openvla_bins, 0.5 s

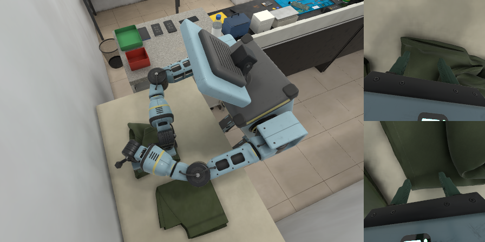R -66 176 1038, 3 48 87, -35 -81 46, 66. L -235 234 1014, -7 51 86, -36 -82 46, 66. Base. Camera 1041, -3 -48 -88

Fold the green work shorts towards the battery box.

127 138 148 128 128 128 152 129 138 147 128 128 128 153 128 128 128
